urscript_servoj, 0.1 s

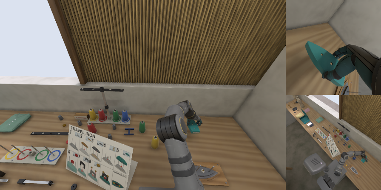R joints -27 50 -51 88 1 46 77, 535 -171 950, 0 1 -100, 7 -100 -1, 52, tips 13 7 105, 18 71 105, 3 72 105. Torso joints 584. Base. Camera 27 162 1574, 80 3 -59, 4 -100 0
servoj([-0.4678, 0.8762, -0.8867, 1.5315, 0.0244, 0.7979, 1.3376])
rq_move(90)
set_thumb([0.013, 0.007, 0.105])
set_index([0.018, 0.071, 0.105])
set_middle([0.003, 0.072, 0.105])
set_torso([0.584])
set_base([0.000, 0.000, 0.0000])

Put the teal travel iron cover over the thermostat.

servoj([-0.4137, 0.9354, -0.9645, 1.5092, 0.0927, 1.0109, 1.5553])
rq_move(137)
set_thumb([0.015, 0.038, 0.099])
set_index([0.017, 0.051, 0.102])
set_middle([0.003, 0.060, 0.103])
